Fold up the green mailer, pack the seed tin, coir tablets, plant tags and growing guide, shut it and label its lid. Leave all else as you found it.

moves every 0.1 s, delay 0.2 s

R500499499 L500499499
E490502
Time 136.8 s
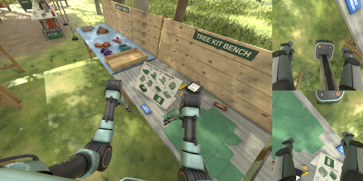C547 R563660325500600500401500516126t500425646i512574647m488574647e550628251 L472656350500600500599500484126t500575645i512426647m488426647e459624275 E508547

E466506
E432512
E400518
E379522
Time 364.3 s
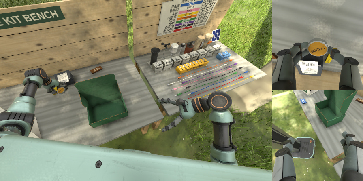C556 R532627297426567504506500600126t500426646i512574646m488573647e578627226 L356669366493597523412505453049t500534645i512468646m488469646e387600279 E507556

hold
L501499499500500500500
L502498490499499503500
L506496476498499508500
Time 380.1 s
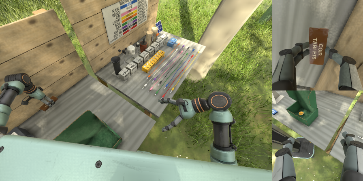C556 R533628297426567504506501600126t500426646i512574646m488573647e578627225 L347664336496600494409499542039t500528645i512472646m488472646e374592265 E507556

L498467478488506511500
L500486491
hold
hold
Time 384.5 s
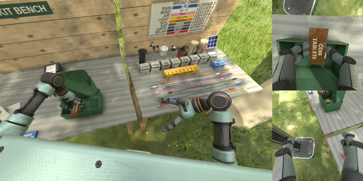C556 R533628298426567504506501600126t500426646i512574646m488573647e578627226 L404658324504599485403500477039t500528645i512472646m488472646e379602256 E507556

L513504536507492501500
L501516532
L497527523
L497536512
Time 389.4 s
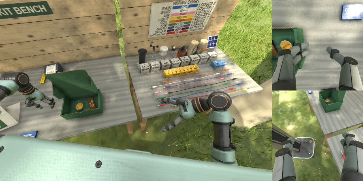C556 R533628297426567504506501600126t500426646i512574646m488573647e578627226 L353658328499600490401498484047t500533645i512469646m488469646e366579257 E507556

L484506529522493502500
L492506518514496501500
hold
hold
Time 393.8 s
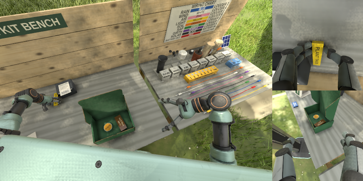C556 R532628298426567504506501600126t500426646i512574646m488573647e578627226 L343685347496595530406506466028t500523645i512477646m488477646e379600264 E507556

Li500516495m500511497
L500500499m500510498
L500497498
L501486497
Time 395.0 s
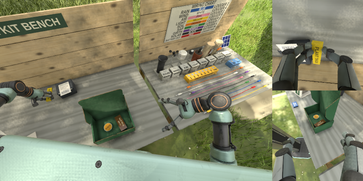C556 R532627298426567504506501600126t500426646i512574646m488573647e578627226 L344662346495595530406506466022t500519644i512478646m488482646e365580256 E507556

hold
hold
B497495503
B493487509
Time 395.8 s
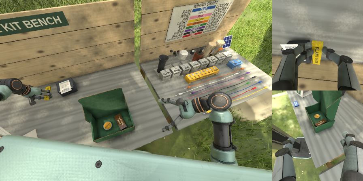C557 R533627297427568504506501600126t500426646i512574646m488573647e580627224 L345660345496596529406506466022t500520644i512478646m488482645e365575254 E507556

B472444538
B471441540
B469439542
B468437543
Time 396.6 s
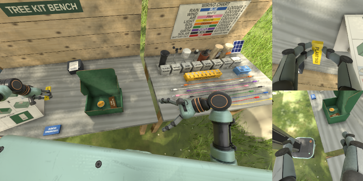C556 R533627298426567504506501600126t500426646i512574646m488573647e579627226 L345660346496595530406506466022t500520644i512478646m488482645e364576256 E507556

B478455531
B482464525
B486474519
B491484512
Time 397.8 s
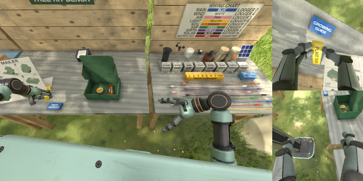C556 R533627298426567504506501600126t500426646i512574646m488573647e578627226 L345660345496595529406506466022t500520644i512478646m488482645e364576255 E507556

Lt500490497i500513495m500504499
hold
hold
L527501499497504498500
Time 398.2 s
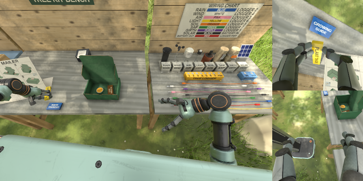C556 R532628298426567504506501600126t500426646i512574646m488573647e578627226 L344659346496595530406506466022t500520644i512478646m488482645e364576255 E507556

L552504499495509497500
L566502500494512497500t500488496i500513496m500504499
L565498500494512497500t500489496i500512496
L565493500495511498500
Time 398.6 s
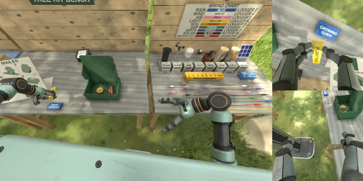C556 R533627298426567504506501600126t500426646i512574646m488573647e578627226 L355661345500597526404507472022t500520645i512479646m488482645e365579255 E507556

L564490500496511500500
L562488502498511501500
L562488503500510501500
L560491505502508502500
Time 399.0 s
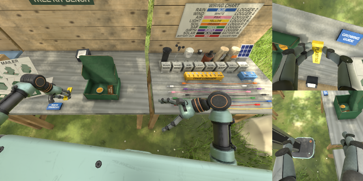C556 R532628298426567504506501600126t500426646i512574646m488573647e578627226 L381659345505598519401507487022t500520645i512479646m488482646e370589256 E507556

L558495507503505502500
L560499510505503501500
L561501512505502501500
L562501513505501500500
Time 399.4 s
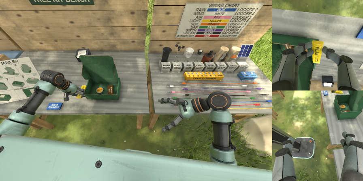C556 R532627298426567504506501600126t500426646i512574646m488573647e578627226 L405656347504598520400505499022t500520645i512479646m488482646e383605258 E507556

L561499513505500499500
L559497514504499499500
L552496516503498499500
L533501523
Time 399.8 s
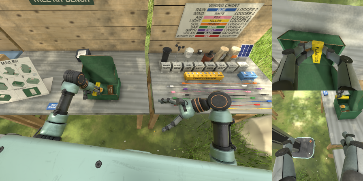C556 R532628298426567504506501600126t500426646i512574646m488573647e578627226 L430656352505596527400505501022t500520645i512479646m488482646e410622262 E507556

L515510528
L504521523
L500530513t500487495i500514495m500505498
L499534505501500500500t500486494i500515494m500507498
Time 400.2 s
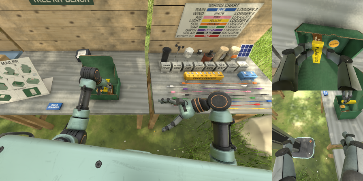C556 R532628298426567504506501600126t500426646i512574646m488573647e577627226 L445657361505596529400506499022t500520645i512479646m488482646e430625269 E507556

L499534503t500484494i500517494m500508498
L500531501
L500526501t500483494i500518494m500509497
L500520500
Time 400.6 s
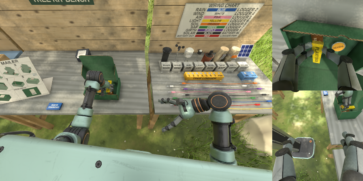C556 R532627297426567504506501600126t500426646i512574646m488573647e578627226 L446671365505596529400506499022t500520645i512479646m488482646e432625270 E507556

L499514499t500489496i500514495m500505498
L499507499
Li500514495m500505499
L500500499
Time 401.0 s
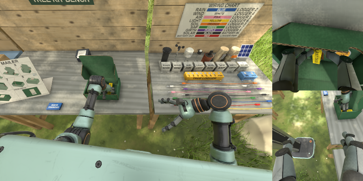C556 R532628297426567504506501600126t500426646i512574646m488573647e578627226 L446680366505595529400506499022t500520645i512479646m488482646e433626269 E507556

hold
hold
Lt500488496i500515495
Lt500494498i500508498m500503499
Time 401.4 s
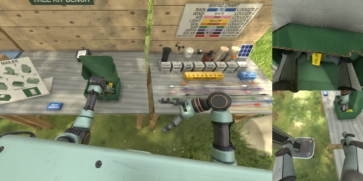C556 R532628298426567504506501600126t500426646i512574646m488573647e577627226 L446681366505595530400506499022t500520645i512479646m488482646e433626269 E507556

Lt500501500i500501500m500501500
Lt500502500i500499500m500498500
Lt500502500i500497500m500497500
Lt500503500i500496500m500495501
Lt500505500i500495500m500492501
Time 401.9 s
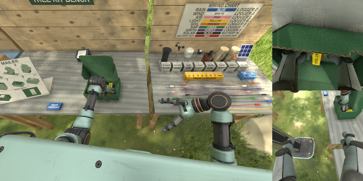C556 R532628298426567504506501600126t500426646i512574646m488573647e577627226 L446681366506595530400506499025t500522645i512477647m488482646e433626269 E507556

Lt500505500i500497500m500492501
Li500499500
hold
Lm500499500
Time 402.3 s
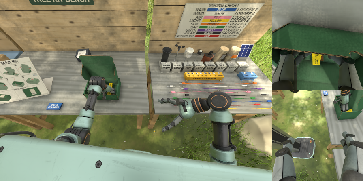C556 R532628297426567504506501600126t500426646i512574646m488573647e578627226 L446681366505595529400506499035t500527645i512473647m488475646e433626269 E507556

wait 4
L500492499
L500480498
L500464496
L500450493
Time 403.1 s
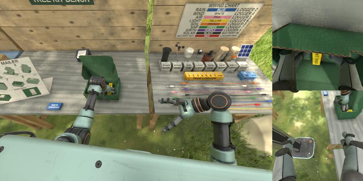C556 R532628297426567504506501600126t500426646i512574646m488573647e578627226 L446680366505595529400506499038t500528645i512473647m488473647e433626269 E507556

L498449484t500509500i500492500m500492500
L494461470499499500500t500517500i500483500m500483500
L480478467497494499500t500517500i500483500m500483500
L460494476495487497500m500489500
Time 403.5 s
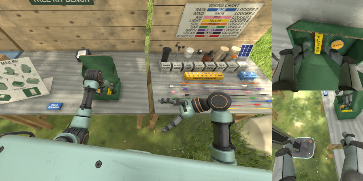C556 R532628297426567504506501600126t500426646i512574646m488573647e578627226 L446662363505595530400506499042t500530645i512471647m488471647e431626269 E507556

L444502487494482497500
L437502492493480497500
L438499494493478497500
L439498493494476497500
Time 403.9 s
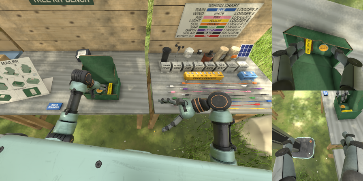C556 R532627298426567504506501600126t500426646i512574646m488573647e577627226 L431658353503597525402508483074t500546645i512455647m488455647e413623264 E507556

L440499493495474498500
L442502493496473499500
L441506494496472501500
L440511494497471502500
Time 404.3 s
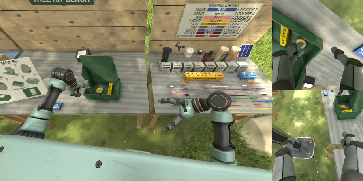C556 R532627298426567504506501600126t500426646i512574646m488573647e578627226 L406658351500599517413509451075t500547645i512455647m488455647e391611263 E507556

L441514493499471502500
L440515490500470503500
L440513487500471504500
L441510486501472505500
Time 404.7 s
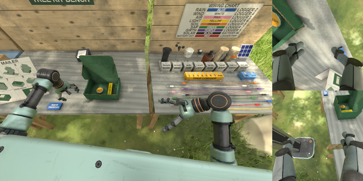C556 R532628298426567504506501600126t500426646i512574646m488573647e578627226 L381662349493599512440505420075t500547645i512455647m488455647e382603263 E507556

L440508484502472506500
L441506482503473506500
L454503484502479505500
L477500491501489503500
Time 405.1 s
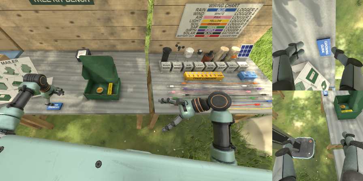C556 R532627298426567504506501600126t500426646i512574646m488573647e578627226 L356667345483598508477504403075t500547645i512455647m488455647e377597262 E507556

hold
hold
hold
hold
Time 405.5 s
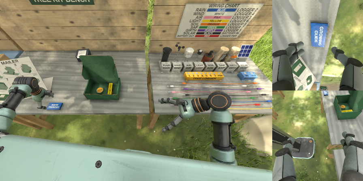C556 R532627298426567504506501600126t500426646i512574646m488573647e578627226 L343668341478597506497505400075t500547645i512455647m488455647e375594262 E507556

L501517499
L500535499
L501539499
L501530500t500495500i500504500m500504500
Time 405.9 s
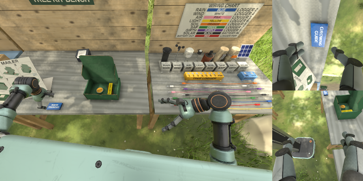C556 R532627298426567504506501600126t500426646i512574646m488573647e578627226 L343670341477597506496505400075t500547645i512455647m488455647e376596263 E507556

L502520499t500488500i500512500m500512500
L502512499t500488500i500512500
L501505498t500498500i500501500m500501500
Lt500493499i500505499m500505499
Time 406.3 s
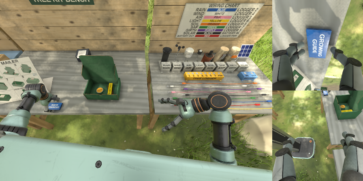C556 R532628298426567504506501600126t500426646i512574646m488573647e578627226 L343684341478597505496505400066t500542645i512459647m488459647e383602267 E507556

Lt500487498i500509499m500509499
Lt500482497i500514498m500513498
hold
Lt500482496i500514498m500512498
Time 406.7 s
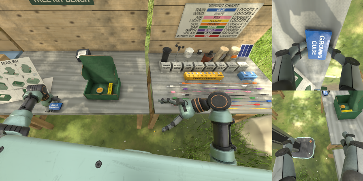C556 R532628298426567504506501600126t500426646i512574646m488573647e578627226 L343685341477597505496505400053t500536645i512464646m488466646e384603268 E507556

hold
L500499500
L500486500
L500471500
L501458499i500516497m500507499
L501456498t500485497i500515497
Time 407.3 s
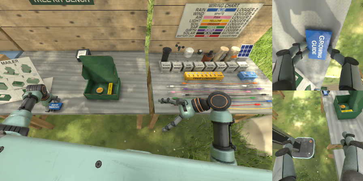C556 R532628298426567504506501600126t500426646i512574646m488573647e578627226 L343684341477597506496505400050t500534645i512464647m488470646e383602267 E507556

L501469498t500486497m500506499
Li500514497
Lt500487497m500505499
hold
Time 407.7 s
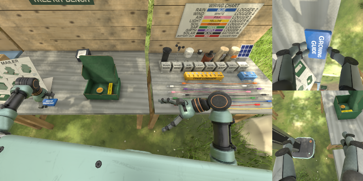C556 R532627298426567504506500600126t500426646i512574646m488573647e578627226 L343669341477597506496505400050t500534645i512464647m488469646e375595262 E507556

hold
hold
L519497505500510499500
L538497511499519497500
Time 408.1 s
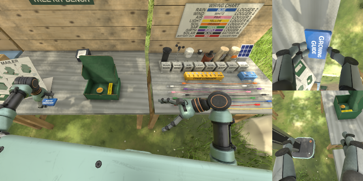C556 R532628298426567504506501600126t500426646i512574646m488573647e578627226 L343669341478597506496505400050t500534645i512464647m488469646e375594262 E507556

L547496513498523497500
L547494514498524497500
L546493512499524498500
L545492511500524498500
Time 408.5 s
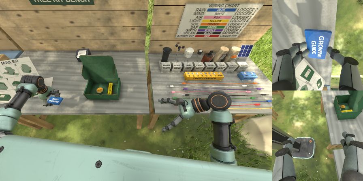C556 R532627298426567504506501600126t500426646i512574646m488573647e578627226 L356668345482598508475504403050t500534645i512464647m488469646e377597262 E507556

L546490509501524498500
L546488509501524498500
L545486507501524498500
L544485507501524499500
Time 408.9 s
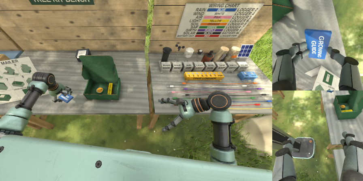C556 R532627298426567504506501600126t500426646i512574646m488573647e578627226 L374665350488598513444504417050t500534645i512464647m488469646e381602262 E507556

L544484505502524499500
L543484505503523500500
L541486505503523500500
L540490508502524501500
